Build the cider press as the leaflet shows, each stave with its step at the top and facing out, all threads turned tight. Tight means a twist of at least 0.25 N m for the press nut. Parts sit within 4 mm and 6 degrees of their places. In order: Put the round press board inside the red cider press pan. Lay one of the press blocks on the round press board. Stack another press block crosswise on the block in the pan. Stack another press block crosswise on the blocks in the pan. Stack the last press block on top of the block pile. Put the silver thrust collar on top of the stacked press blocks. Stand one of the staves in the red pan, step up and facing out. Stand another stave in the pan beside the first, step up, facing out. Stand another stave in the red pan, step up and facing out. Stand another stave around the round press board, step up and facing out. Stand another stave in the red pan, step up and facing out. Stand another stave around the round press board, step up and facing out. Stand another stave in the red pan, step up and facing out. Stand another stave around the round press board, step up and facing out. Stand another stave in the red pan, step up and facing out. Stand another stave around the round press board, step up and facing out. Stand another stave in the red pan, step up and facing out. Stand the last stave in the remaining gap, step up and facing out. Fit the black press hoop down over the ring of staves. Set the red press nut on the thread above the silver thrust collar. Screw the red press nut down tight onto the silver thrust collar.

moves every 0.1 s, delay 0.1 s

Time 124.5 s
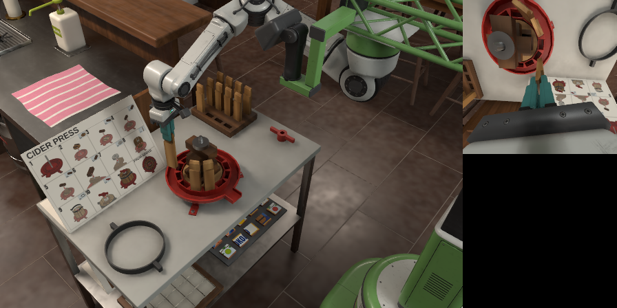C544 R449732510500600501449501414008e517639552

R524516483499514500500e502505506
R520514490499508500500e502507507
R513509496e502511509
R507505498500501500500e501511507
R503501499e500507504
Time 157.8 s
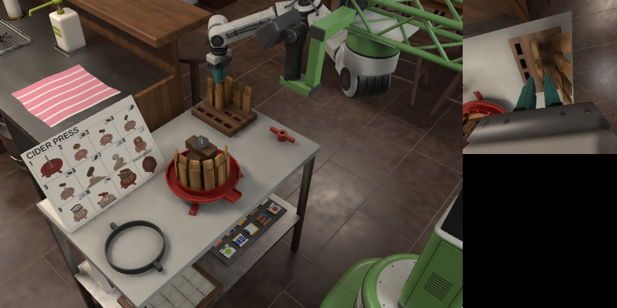C544 R487751620500600500569500572020e564665595

hold
hold
hold
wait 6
R500505499500501500500
R500512498
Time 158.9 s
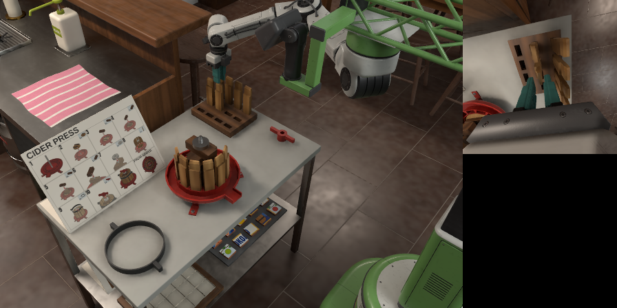C544 R487751622500600500567500574020e564666595

R500518497
R500519498500500501480
R500514499
R500508500e498501500
Re498499499
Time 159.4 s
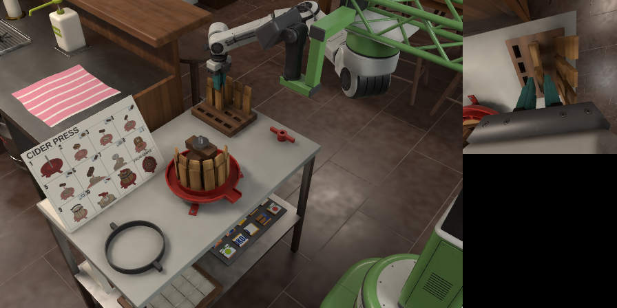C544 R486759621499600499568501573020e563671595

hold
hold
hold
hold
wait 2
R501493500
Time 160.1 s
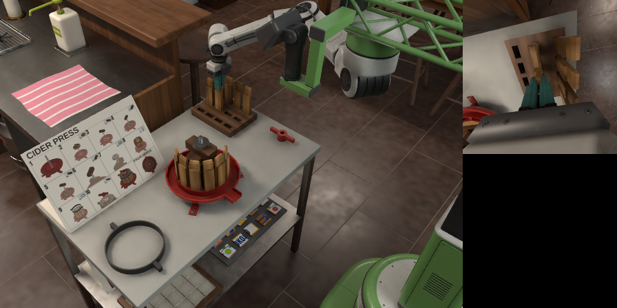C544 R486760621499600500568501573008e563671594

R500485499
R500471499500501500500
R499460497e505473500
R496452489500504500500e504468499
R492451478500507499500e501466496
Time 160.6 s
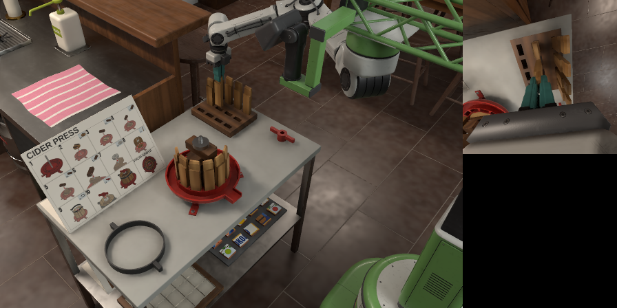C544 R486749621499600500569501573008e565664595

R488463464499510499500e497473495
R484478453499514500500e492479494
R481491445500517500500e487485493
R479498440500518500500e481488491
R479502438500518500500e477491489
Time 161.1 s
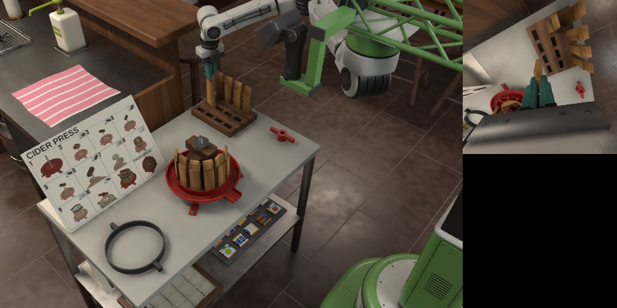C544 R478733597499600500584500554008e562651592

R480503438500518500500e474492487
R480504439500519500500e471494485
R479505439500519500500e468497483
R479506438499519500500e466500481
R479506439499519500500e466501479
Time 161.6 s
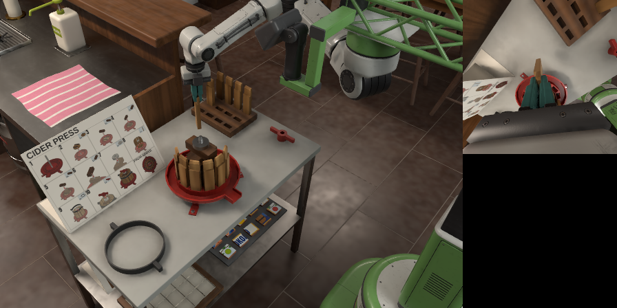C544 R467735564500600500597500522008e548647585

R479506439500519500500e465503476
R479507439500518500500e464504473
R481506444500516500500e467504473
R484504452500515500500e472504475
R488503464500512500500e479504480
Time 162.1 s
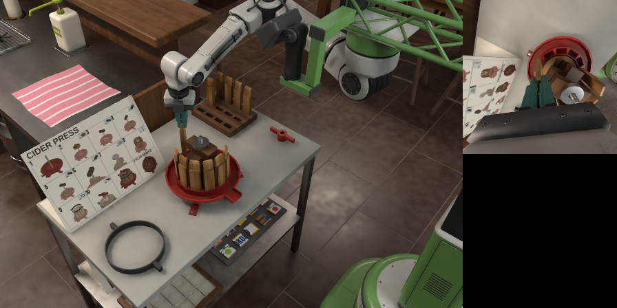C544 R457739533500600500600500490008e529648571

R491502475500508500500e486502485
R495501485500504500500
R498501492500502501500
R499500497
hold
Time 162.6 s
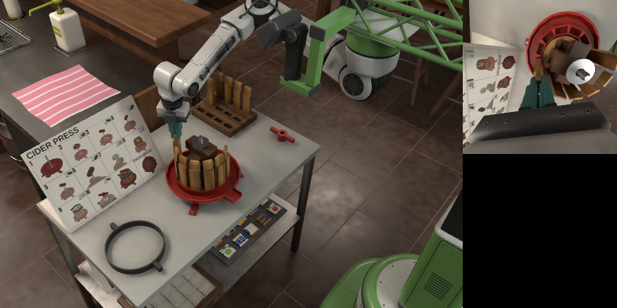C544 R453740523500600500598500479008e522649564

hold
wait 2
R501505500
R501510500
R500514500
R500515500
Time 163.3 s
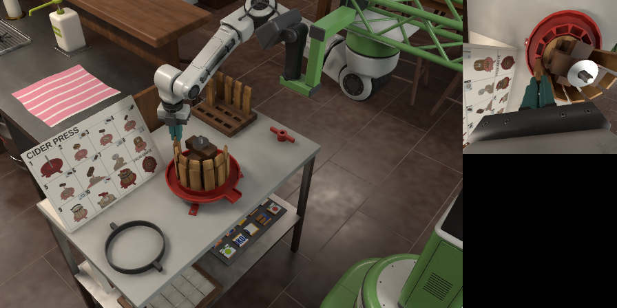C544 R453743523500600500598500479008e522651564

R500516500
R500515500e498507499
R500511500e498503498
R500506499
R500503499
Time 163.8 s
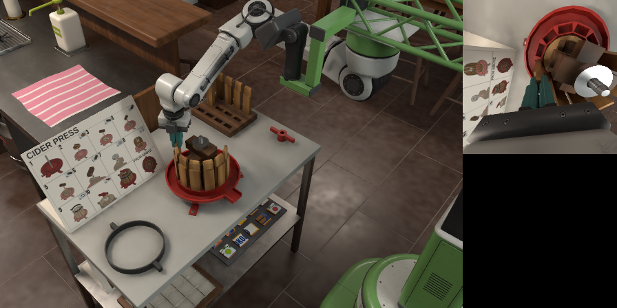C544 R453750523500600500598500479008e520655564

hold
hold
R500500500499500500510
R500500500499500500509
hold
hold
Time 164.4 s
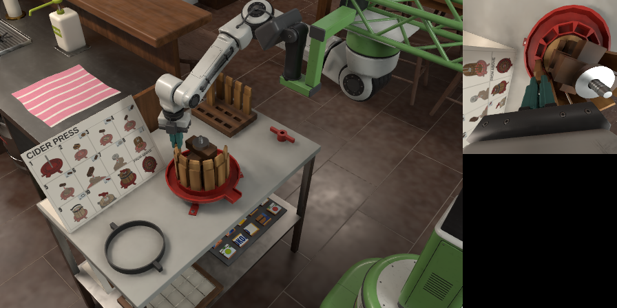C544 R453751523500600500598500479008e520656564

hold
hold
R501496500
R501490500
R501482501500501500500
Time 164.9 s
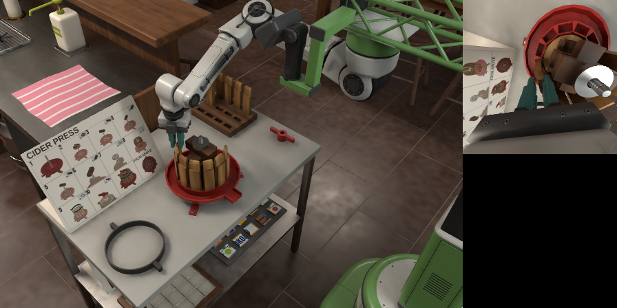C544 R453750523500600499598500479017e520656564

R502476503500503500500
R508477512500508500500
R516484523500515500500e518481514
R524492535500523500503e526480520
R531500545500530500500e533485526
